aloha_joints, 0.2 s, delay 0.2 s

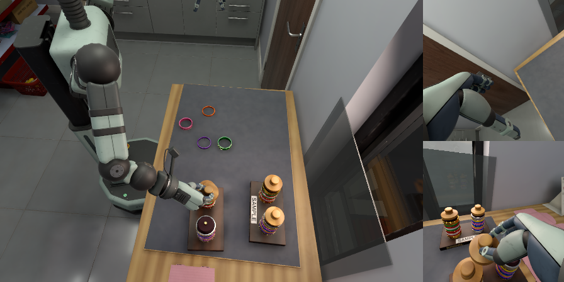R joints 152 33 -73 105 -56 7 20, 391 -589 218, 57 35 -75, 52 -85 0, 8, tips 13 23 104, 15 51 105, 6 37 53, -9 36 47. L joints 153 2 64 78 72 -31 -16, 498 7 432, 0 0 -100, -100 0 0, 81, tips 13 10 103, 18 -89 104, 3 -89 105, -11 -90 102. Torso joints 763. Base. Camera 351 -865 893, 10 55 -83, 99 -17 1
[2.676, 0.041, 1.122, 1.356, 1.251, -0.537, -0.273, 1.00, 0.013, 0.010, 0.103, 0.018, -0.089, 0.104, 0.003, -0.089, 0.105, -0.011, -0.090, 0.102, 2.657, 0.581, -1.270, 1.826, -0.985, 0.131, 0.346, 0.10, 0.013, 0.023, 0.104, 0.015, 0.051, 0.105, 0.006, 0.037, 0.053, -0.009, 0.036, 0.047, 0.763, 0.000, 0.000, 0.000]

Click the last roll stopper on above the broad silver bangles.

[2.675, 0.045, 1.122, 1.360, 1.250, -0.535, -0.272, 1.00, 0.013, 0.010, 0.103, 0.018, -0.089, 0.104, 0.003, -0.089, 0.105, -0.011, -0.090, 0.102, 2.613, 0.761, -1.289, 1.610, -0.963, 0.133, 0.421, 0.00, 0.017, 0.050, 0.094, 0.018, 0.026, 0.093, 0.006, 0.037, 0.053, -0.009, 0.036, 0.047, 0.763, 0.000, 0.000, 0.000]
